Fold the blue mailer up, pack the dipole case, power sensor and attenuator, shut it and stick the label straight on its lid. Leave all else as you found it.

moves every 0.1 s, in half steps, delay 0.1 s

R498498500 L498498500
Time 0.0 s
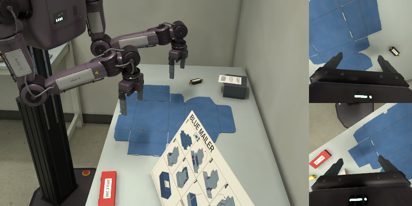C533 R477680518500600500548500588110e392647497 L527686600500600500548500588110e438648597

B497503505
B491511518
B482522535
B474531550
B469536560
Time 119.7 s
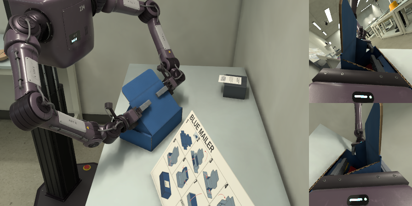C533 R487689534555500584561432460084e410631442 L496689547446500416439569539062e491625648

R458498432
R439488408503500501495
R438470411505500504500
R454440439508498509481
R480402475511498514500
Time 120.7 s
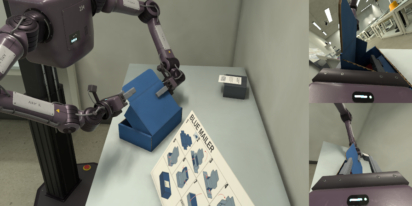C533 R477658520554501584573449453050e388610431 L496689547446500416439569539062e491625647

R520524569
R494542548
R475550529
R474558515
R485568506
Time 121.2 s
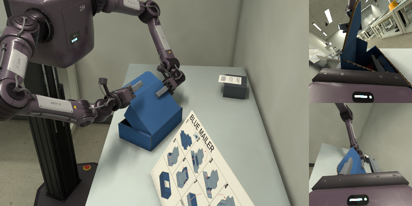C533 R480666535554500584573450453049e399619434 L496689547445499416440570538061e492625647

R504568495
R521562485
R516536488
R492502502
R477472512
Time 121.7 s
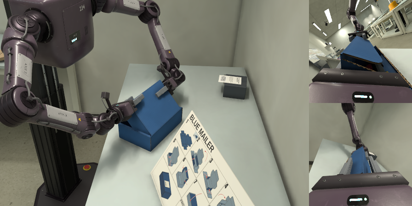C533 R482678534554501584573451453050e402624436 L496689547445499416439569539061e492625647

R477456509
R484462505
R492482502
hold
hold
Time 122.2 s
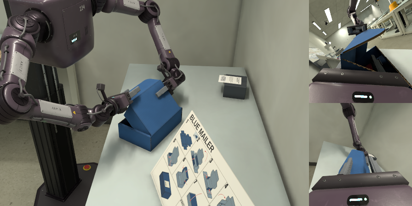C533 R478670536554501584573450453050e399620435 L496689547445500416439568540062e492625647

hold
hold
R498500497
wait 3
L497500499502500499540
L497500499502500499540
L497500499502500499540
L497500499502500499540
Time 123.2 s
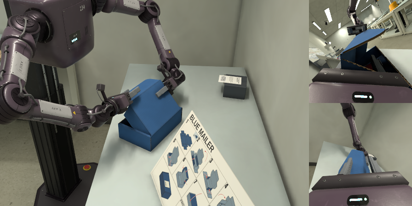C533 R478671536554500584573450453050e399620435 L496689547445500416439568540064e492625647

L497500499500500500540
L497498499500500500527
hold
hold
L513498522
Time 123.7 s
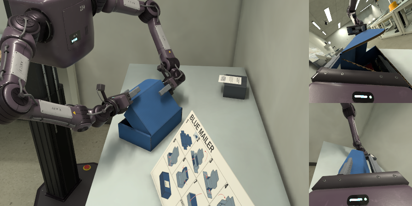C533 R478671535554500584573450453050e399620435 L496689547445500416439568540106e492625647

L541498566e498492508
L562498589501498502500e496496509
Re509498499 L566494584506496506500e492504510
L554492556515490517500e491502512
L537494522528482532500e492484521
